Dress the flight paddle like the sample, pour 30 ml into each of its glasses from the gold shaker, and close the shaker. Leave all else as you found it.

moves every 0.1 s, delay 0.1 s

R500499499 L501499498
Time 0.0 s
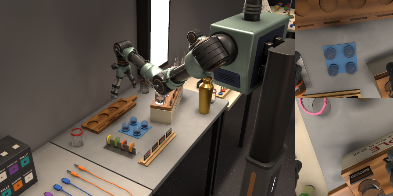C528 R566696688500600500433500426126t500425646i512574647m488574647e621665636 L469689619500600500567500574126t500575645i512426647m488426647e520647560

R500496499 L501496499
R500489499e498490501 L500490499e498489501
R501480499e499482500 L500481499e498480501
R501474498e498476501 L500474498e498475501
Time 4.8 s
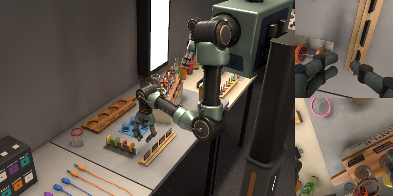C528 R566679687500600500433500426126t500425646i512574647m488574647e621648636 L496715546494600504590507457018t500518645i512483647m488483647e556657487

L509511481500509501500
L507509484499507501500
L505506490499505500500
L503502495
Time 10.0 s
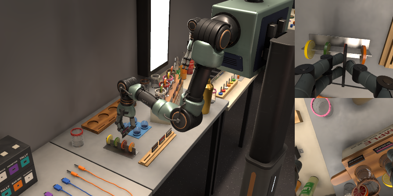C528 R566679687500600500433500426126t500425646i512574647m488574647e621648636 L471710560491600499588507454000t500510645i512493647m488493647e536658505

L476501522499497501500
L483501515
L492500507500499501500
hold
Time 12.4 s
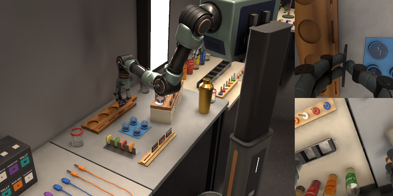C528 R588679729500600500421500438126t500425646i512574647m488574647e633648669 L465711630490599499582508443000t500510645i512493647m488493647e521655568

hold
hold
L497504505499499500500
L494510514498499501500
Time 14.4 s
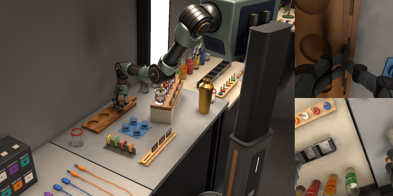C528 R588679729500600500421500438126t500425646i512574647m488574647e634648669 L460726640489599493585506447000t500510645i512493647m488493647e516647585

L503501500
L505500502
L505500503
L505500503
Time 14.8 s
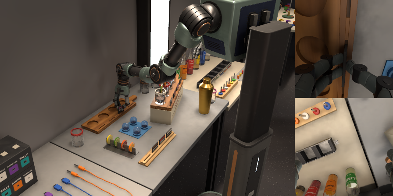C528 R588679728500600500421500438126t500425646i512574647m488574647e634648669 L461727640489599493585506447000t500510645i512493647m488493647e517648585

L504500502
L502500502501500499500
L501500500504500498500
L500501498506500497500
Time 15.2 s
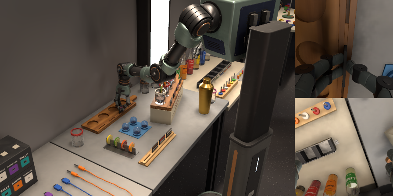C528 R588679729500600500421500438126t500425646i512574647m488574647e634648669 L462728642489599494585506447000t500510645i512493647m488493647e517647586

L500502497506500496500
L499503498506500496500
L499503498504500497500
L500502498
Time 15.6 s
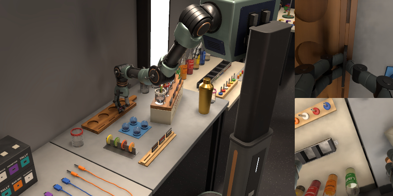C528 R588679728500600500421500438126t500425646i512574647m488574647e634648669 L462729641495600503585506448000t500510645i512493647m488493647e515648582

hold
L501500499
hold
L501499499
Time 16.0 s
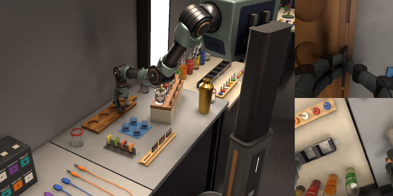C528 R588679729500600500421500438126t500425646i512574647m488574647e634648669 L462730641495600503585506448000t500510645i512493647m488493647e515648582

Lt500495498i500504498m500504498
Lt500498499i500502499m500501499
Lt500501500i500499500m500499500
Lt500502500i500498500m500498500
Lt500503500i500497500m500497500
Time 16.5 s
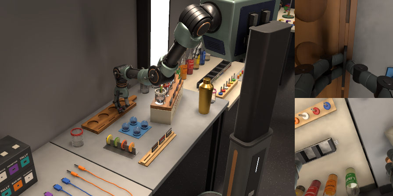C528 R588679729500600500421500438126t500425646i512574647m488574647e634648669 L462729641495600503585506448003t500512645i512492647m488491647e515648582

Lt500504500i500496500m500496500
Lt500504500i500494500m500494500
hold
hold
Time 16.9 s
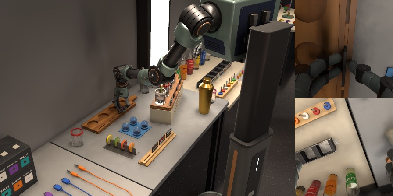C528 R588679729500600500421500438126t500425646i512574647m488574647e634648669 L462730641495600503585506448011t500515645i512487647m488487647e515648582

hold
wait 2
L501490499t500502500i500498500m500498500
L501480499
L501474498
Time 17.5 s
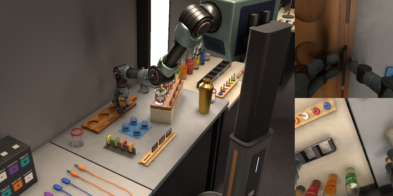C528 R588679729500600500421500438126t500425646i512574647m488574647e634648669 L462727641495600503585506448016t500517645i512484647m488484647e516649581

L504474494
L514480482
L524487468
L531495459500500500500
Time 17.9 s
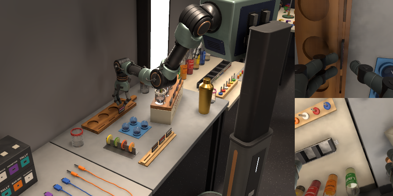C528 R588679729500600500421500438126t500425646i512574647m488574647e634648669 L465718637495600503585506448018t500518645i512483647m488483647e521654571

L534499456
L535501455
L535501455500500500500
L534501456
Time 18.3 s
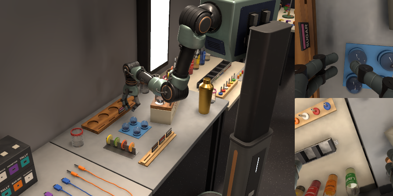C528 R588679728500600500421500438126t500425646i512574647m488574647e634648669 L478717621494600503585507448018t500518645i512483647m488483647e531658556

L534502455
L533501456500500500500
L534501455
L534501456
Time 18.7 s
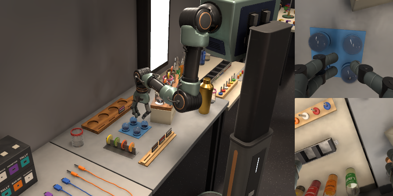C528 R588679729500600500421500438126t500425646i512574647m488574647e633648669 L494718600494600504585507448018t500518645i512483647m488483647e545657531

L534501456500500500500
L534501456
L533501457
L529501463
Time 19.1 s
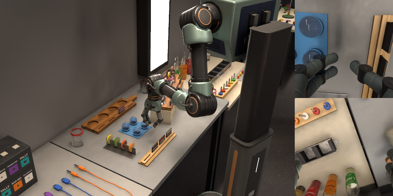C528 R588679728500600500421500438126t500425646i512574647m488574647e633648669 L508719582494600504585507448018t500518645i512483647m488483647e555647511

L523501470
L516501479
L510500487
L504499494
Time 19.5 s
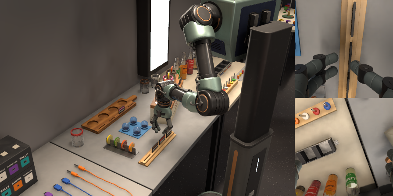C528 R588679728500600500421500438126t500425646i512574647m488574647e633648669 L516719571494600504585507448018t500518645i512483647m488483647e559641503

hold
L501500499
hold
L501501499
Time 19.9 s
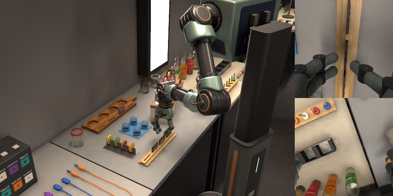C528 R588679729500600500421500438126t500425646i512574647m488574647e633648669 L517719570494600504585507448018t500518645i512483647m488483647e559640502

L501509499500500501500
L501517499
L501521499
L500521500
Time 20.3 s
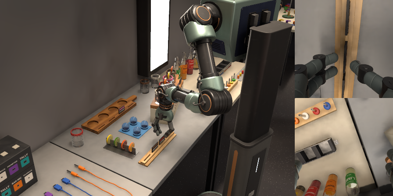C528 R588679728500600500421500438126t500425646i512574647m488574647e633648669 L517724570493600503585508448018t500518645i512483647m488483647e562641504

L500516500
L500510499
L501505498
L501501499
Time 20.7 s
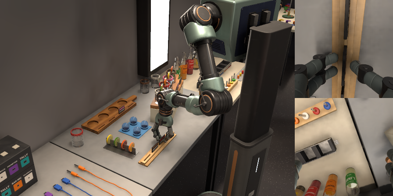C528 R588679729500600500421500438126t500425646i512574647m488574647e633648669 L517730570493600503585508448018t500518645i512483647m488483647e562643506

hold
hold
Lt500496500i500505500m500505500
Lt500495500i500506500m500506500
Lt500495500i500506500m500506500
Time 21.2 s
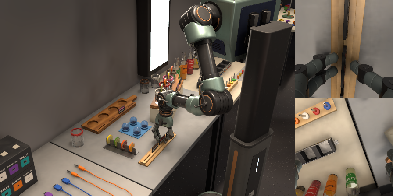C528 R588679729500600500421500438126t500425646i512574647m488574647e633648669 L517730570493600504585508448014t500516645i512485647m488485647e562643506

Lt500495500i500507499m500506499
Lt500495500i500506499m500506499
Lt500495500i500506500m500505500
Lt500499500i500501500m500505500
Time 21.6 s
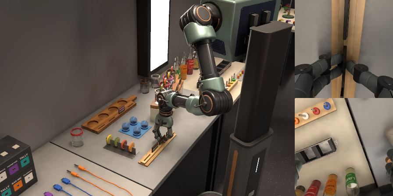C528 R588679728500600500421500438126t500425646i512574647m488574647e633648669 L517730570493600504585508448002t500511646i512492647m488491646e562643506

Lt500497498i500502498m500501499
Lt500494497i500505497m500503498
Lt500492497m500503498
Lt500493497m500504498
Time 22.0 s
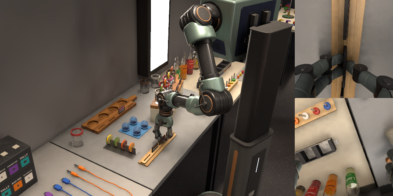C528 R588679729500600500421500438126t500425646i512574647m488574647e633648669 L517730570493600503585508448000t500510645i512493646m488492646e562643506

L500498499
L500491499
L499482500m500505498
L491475507
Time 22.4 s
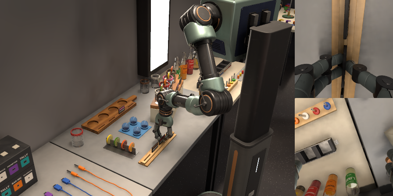C528 R588679729500600500421500438126t500425646i512574647m488574647e633648669 L517729570493600504585508448000t500509645i512492646m488492646e562642506

L481473514
L468478524499500500500
L459486531
L454491535498500501500
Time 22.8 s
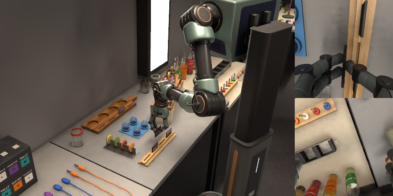C528 R588679728500600500421500438126t500425646i512574647m488574647e633648669 L507719577493600503585508448000t500509645i512492646m488492646e549647510

L455493534498500501500
L455495533498500502500
L456497531498500502500
L456498531498500502500
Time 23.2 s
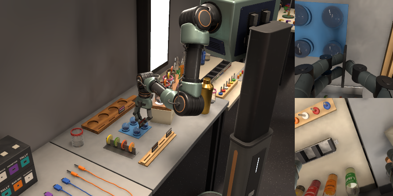C528 R588679729500600500421500438126t500425646i512574647m488574647e633648669 L490717590492600500585507448000t500509645i512492646m488492646e538654523

L454499532498500502500
L454500532497500502500
L454501533498501502500
L455502533499501502500
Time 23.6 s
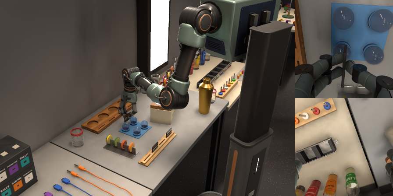C528 R588679728500600500421500438126t500425646i512574647m488574647e633648669 L471717604490599496585507447000t500509645i512492646m488492646e525657542

L457503532499500502500
L462507528499500502500
L469512523499500502500
L483515512
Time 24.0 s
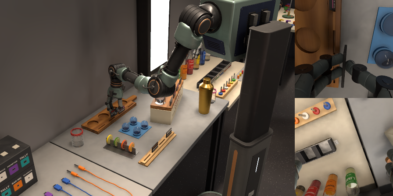C528 R588679729500600500421500438126t500425646i512574647m488574647e634648669 L451720618488599494584507447000t500509645i512492646m488492646e512651566

L493514505
L500509499
hold
hold
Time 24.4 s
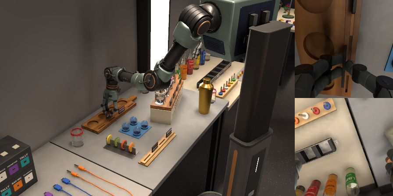C528 R588679729500600500421500438126t500425646i512574647m488574647e634648669 L447725621487599494584508447000t500509645i512492646m488492646e510650569

hold
L502503500499499498500
L504505499
L503505499499499498500
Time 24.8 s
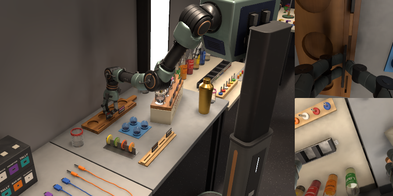C528 R588679728500600500421500438126t500425646i512574647m488574647e634648669 L447725621488599493585507447000t500509645i512492646m488492646e510650570

L503503499
L503501501
L505501501
L506500502
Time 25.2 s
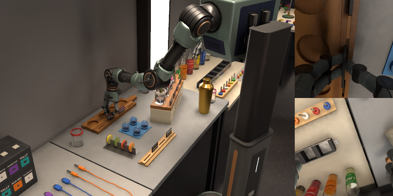C528 R588679728500600500421500438126t500425646i512574647m488574647e634648669 L449727621489599492585505448000t500509645i512493646m488492646e510649571

L505500503
L503500503501500500500
L502500502502500499500
L501501500504500498500
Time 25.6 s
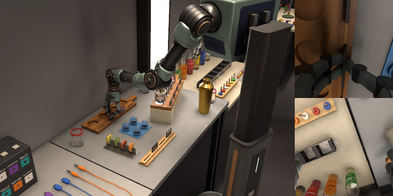C528 R588679729500600500421500438126t500425646i512574647m488574647e634648669 L450728623490599493585505448000t500509645i512492646m488492646e511650572

L500501499505500497500
L499502498506500496500
L499502497506500496500
L500502498505500498500
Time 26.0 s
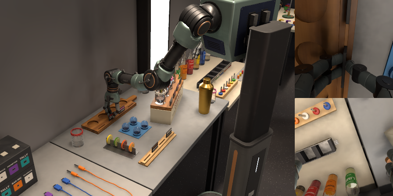C528 R588679728500600500421500438126t500425646i512574647m488574647e634648669 L450729622494600500585505448000t500509645i512492646m488492646e509649569

L500501499t500495498m500506497
L501500499
hold
hold
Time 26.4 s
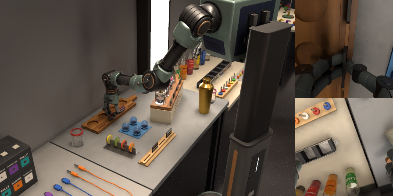C528 R588679728500600500421500438126t500425646i512574647m488574647e634648669 L450730622495600503585506448000t500510645i512492646m488493646e509650568

Lt500497499i500503499m500502499
Lt500499500i500501500m500500501
Lt500502500i500498500m500499500
Lt500503500i500497500m500498500
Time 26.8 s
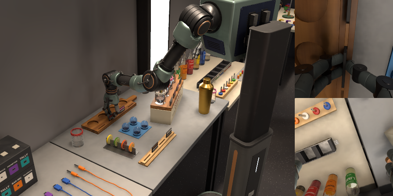C528 R588679729500600500421500438126t500425646i512574647m488574647e634648669 L450730622495600503585506448001t500510646i512492647m488491647e509650568

Lt500504499i500496499m500496499
Lt500504500i500495500m500495500
hold
Li500497500m500497500
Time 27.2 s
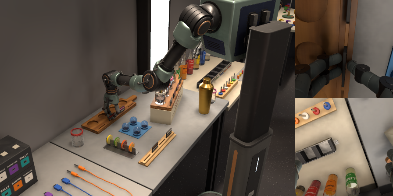C528 R588679728500600500421500438126t500425646i512574647m488574647e634648669 L450730622495600503585506448010t500515645i512487646m488488646e509650568

Lt500501500m500498500
Li500499500
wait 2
L501490499t500509500i500491500m500491500
L500481499t500517500i500483500m500483500
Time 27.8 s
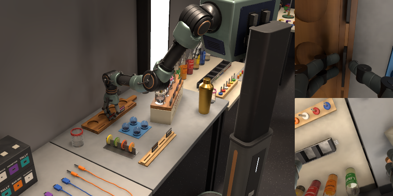C528 R588679728500600500421500438126t500425646i512574647m488574647e634648669 L450730622495600503585506448013t500516645i512485646m488485646e509650568

L499475498t500524500i500476500m500476500
L498475495499500500500t500523500i500476500m500476500
L490477484498503501500t500516500
L481481472496506502500
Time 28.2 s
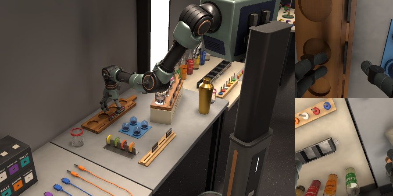C528 R588679728500600500421500438126t500425646i512574647m488574647e634648669 L449720621495600502585506448065t500542646i512460647m488460647e508650563

L473487462495508502500
L471492458495508503500
L470494455495509503500
L471494456494509503500
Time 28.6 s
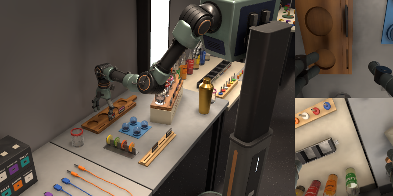C528 R588679728500600500421500438126t500425646i512574647m488574647e634648669 L438715605491600496578505438075t500547646i512455647m488454646e501647553

L470494456494509503500
L471494458494508504500
L470493457494508504500
L472494458495508503500
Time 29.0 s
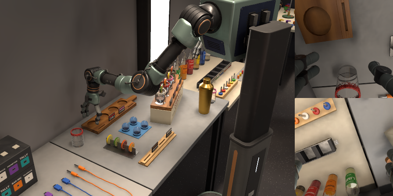C528 R588679728500600500421500438126t500425646i512574647m488574647e634648669 L426713589486599490571503429075t500547646i512454647m488454646e497643547

L476495464496508503500
L482496471496506503500
L488496480497504502500
L493497488
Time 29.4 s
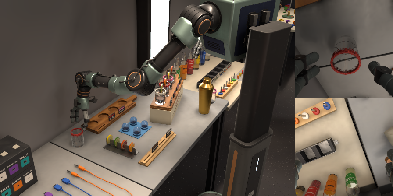C528 R588679728500600500421500438126t500425646i512574647m488574647e634648669 L415711573481597485562500422075t500547646i512454647m488454646e492638539

L497497494499501501500
hold
hold
hold
